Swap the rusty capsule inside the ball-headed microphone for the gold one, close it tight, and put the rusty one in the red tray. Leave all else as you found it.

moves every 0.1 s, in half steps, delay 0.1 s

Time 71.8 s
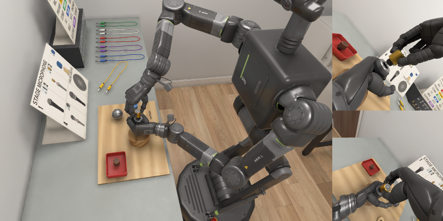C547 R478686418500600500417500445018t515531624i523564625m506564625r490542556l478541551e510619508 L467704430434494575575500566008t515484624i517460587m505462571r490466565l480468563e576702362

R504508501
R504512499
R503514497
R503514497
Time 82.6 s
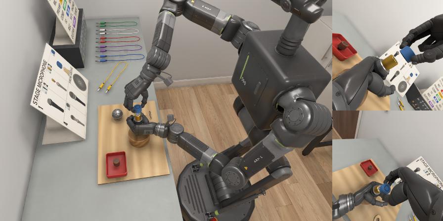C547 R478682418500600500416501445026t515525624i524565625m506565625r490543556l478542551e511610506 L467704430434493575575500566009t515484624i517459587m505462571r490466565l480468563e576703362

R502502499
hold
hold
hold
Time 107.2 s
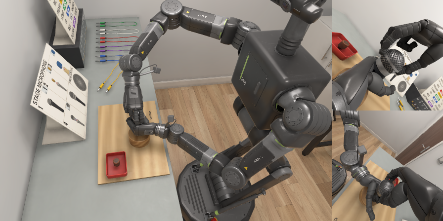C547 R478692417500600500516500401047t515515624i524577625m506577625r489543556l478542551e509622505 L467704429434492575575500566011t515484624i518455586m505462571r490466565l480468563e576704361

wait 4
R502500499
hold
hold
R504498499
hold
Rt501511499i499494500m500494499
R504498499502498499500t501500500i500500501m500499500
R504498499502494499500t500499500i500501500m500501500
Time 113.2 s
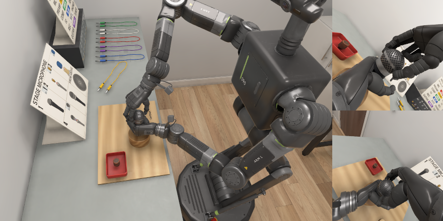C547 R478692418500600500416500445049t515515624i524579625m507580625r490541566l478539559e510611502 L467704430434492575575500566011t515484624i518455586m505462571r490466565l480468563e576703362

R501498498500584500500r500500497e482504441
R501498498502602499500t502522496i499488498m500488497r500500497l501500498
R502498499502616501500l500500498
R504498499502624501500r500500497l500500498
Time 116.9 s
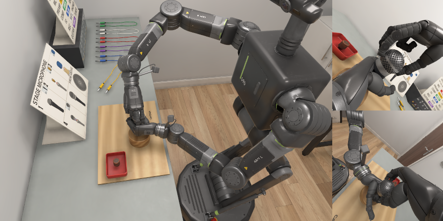C547 R478692418500600500527500404052t514513624i525580625m506581626r490543556l478542551e508624502 L467704430434492575575500566011t515484624i518455586m505462571r490466565l480468563e577704362

R504498499500434500500t501494500i499507500m500507500r500499503l501498503
R503498497500408500500t501496500i499505500m500504500r500498507l501498506
R501498498500392500500t501499500r500500504
R503498497500382500500r500499503
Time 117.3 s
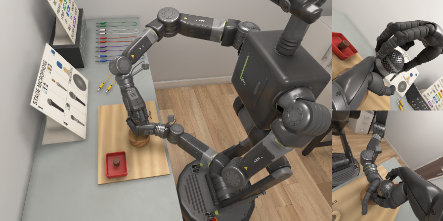C547 R478692418500600500570500428065t515507624i524586625m506587626r490541561l479539555e505629488 L467704429434492575575500566011t515485624i518455586m505462571r490466565l480468563e577704361

R503498497500378500500r500500502l500500502
R503496497501378502500l500500502
R504496499502378501500r500500502
R502496499502380501500r500500502l500500502
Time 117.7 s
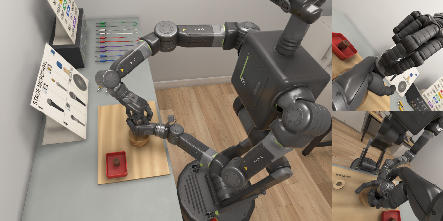C547 R478692417500600499599500514065t515507624i524586625m506587626r490541564l478539558e505630465 L467704429434492575575499566011t515484624i518455586m505462571r490466565l480468563e577704361

R502496499502378501500
R501496502501380502500
R501498502501378502500r500499501
R501498502501380502500
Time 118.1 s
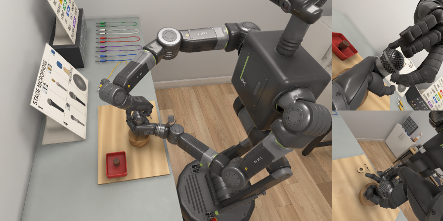C547 R478692417501600499565500576065t515507624i524586625m506587626r490541565l478539560e506626457 L467704429434492575575499566011t515484624i518455586m505462571r490466565l480468563e577704361

R502498499501378502500e498456515
R502496501501380502500
R502496501500380500500
R502498501502380499500
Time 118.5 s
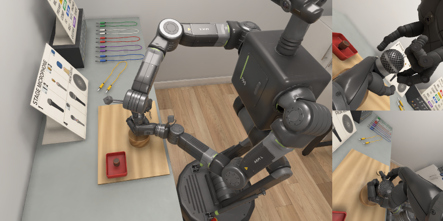C547 R478692417500600500487500599065t515507624i524586625m506587626r490540566l478539560e506617463 L467704429434492575575500566011t515484624i518455586m505462571r490466565l480468563e576703361

R502498499500384500500
R504498499500394500500
R504498499500412500500
R504498501500434500500e505476544
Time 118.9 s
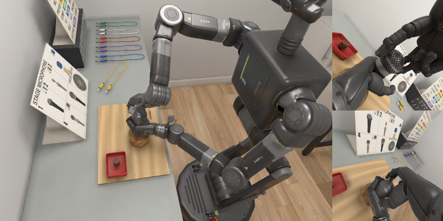C547 R478692418500600500421500562065t515507624i524586625m506587626r490540566l478539560e506611474 L467704429434492575575500566011t515484624i518455586m505462571r490466565l480468563e576703361

R502496499500452500500
R502498499500474500500
hold
hold
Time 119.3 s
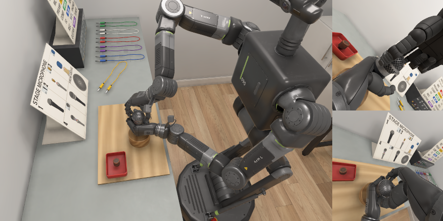C547 R478692418500600500407500536065t515507624i524586625m506587626r490540566l478539560e506608479 L467704429434492575575500566011t515484624i518455586m505462571r490466565l480468563e576704361

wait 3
Rt500503500i500498500m500497500
R502498499500502500500t500505500i500495500m500495500
R502498499500504500500m500495500
R504496499500506500500t500505500i500495500m500495500
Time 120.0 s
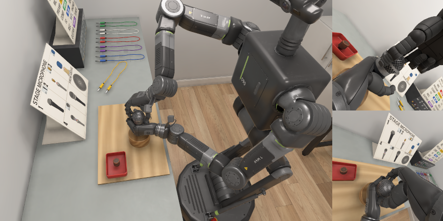C547 R478692418500600500407500538058t515510624i524583625m506583626r490540566l478539560e506608478 L467704429434492575575500566011t515484624i518455586m505462571r490466565l480468563e576704361

R504496499500508500500t500504500i500495500m500495500
R502498499500508500500t500504500i500495500m500495500
R502498499500512500500t500504500i500495500m500494500
R502498499501520502500t500501500i500499500m500499500
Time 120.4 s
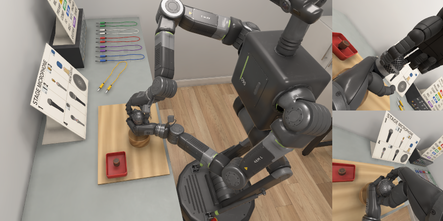C547 R478692418500600500409500542050t515513624i524579626m506578626r490540566l478539560e506609477 L467704429434492575575499566011t515484624i518455586m505462571r490466565l480468563e576704361

R504498499501532502500t501514498i499494499m500494498r500500499l501500498
R504498499500546500500t503528494i498488498m500488496r500500497
R502498499500564500500t504537490i498482496m500483494l501500497
R500498500500582500500t504535491r500500497
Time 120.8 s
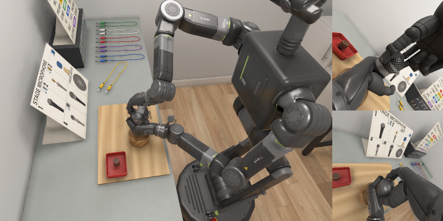C547 R478692418500600500423500564047t514516624i524578625m506577625r490540564l479539558e506611471 L467704429434492575575500566011t515484624i518455586m505462571r490466565l480468563e576704361

R500496500500602500500t504536490i498480496m499481495r500500497l501500497
R502496499500612500500i498481496r500500497
R502496499502618499500m500483495r500500497l500500498
R502496499502620499500t505537489r500500497l500500498
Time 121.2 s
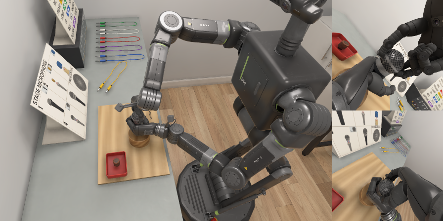C547 R478692417500600499483501599045t514515624i524576625m505575625r491540561l479539555e506619460 L467704429434493575575499566010t515484624i518455586m505462571r490466565l480468563e576704362

R502496501501622502500
R501496502501622502500r500501498l500501498
R501496502500622500500
R501496502500622500500
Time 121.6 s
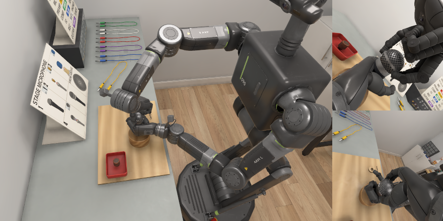C547 R478692417500600500570500571045t515516624i524576625m507575625r491540558l479540553e506628456 L467704429434493575575500566011t515485624i518455586m505462571r490466565l480468563e577704362

R501496504501622502500r499501499l500501499
R499496504501620502500
R499496504500610500500e492502584
R501496504498598501500r500501499l500501499
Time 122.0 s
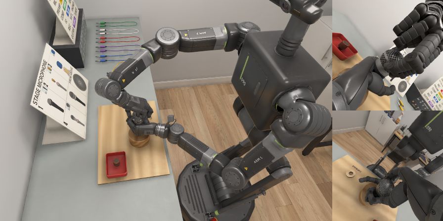C547 R478693417500600500600500508045t514516624i524576625m507575625r490541557l478541552e505631467 L467704430434493575575500566011t515484624i518455586m505462571r490466565l480468563e577704362

R501494504498582501500
R502496501500568500500
R502496501501556502500t509536489r500502499
R502496501499546502500
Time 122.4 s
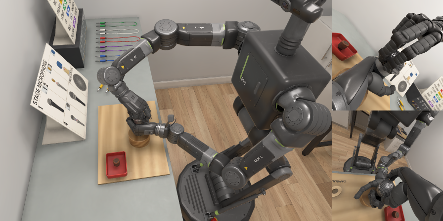C547 R478693417501600501590499456044t509517624i525575625m507576625r490542556l478542551e504631481 L467704430434493575575500566010t515484624i518455586m505462570r490466564l480468563e577703362

R502494501499538502500t513536489m499482494
R502494499499534502500
R502494499499528502500t515536489
R502494499499522502500
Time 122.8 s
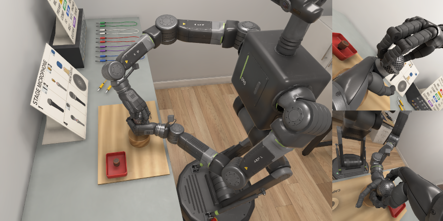C547 R478693417501600500575499433044t509517624i525576625m506576625r490543556l478542551e505630489 L467704430435493575576500565010t515485624i518455586m505463570r490467564l480468563e576703361

R502494499501514502500 Ll501499499
R502494499501508502500 Ll501498498
Rt515536489
Ll501498498
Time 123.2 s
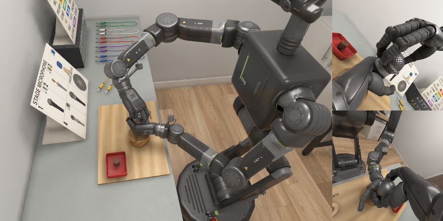C547 R478693418501600500571499429044t511517624i525575625m506576625r490543556l478542551e505630490 L467704430435493576576500565010t515484624i518455586m505463570r490467564l480467562e576703361

hold
R502494499501496502500 Lm500498497r500498498l501499499
R502494499501486502500 Lm500501500r500500501l500500501
R502494499501476502500 Lt500501500m500499500r500499501
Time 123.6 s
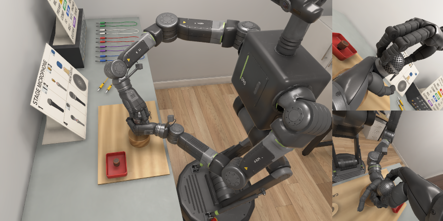C547 R478693418501600500574499433044t516517624i525576625m506575625r490543556l478542551e505630489 L467704430435493576576500565010t515485624i518455586m505463571r491468564l480467562e576703361

R502494499501472502500 Lt500502500i501499501m500499500l499499501
R502494501501476502500 Lt500502500m500498499r499497500l499499501
Rt504536489i497481496m500485495 Lt500503500i502498504m500498503r499497504l499499504
Lt500513501i506485527m500485533r498485535l498486533
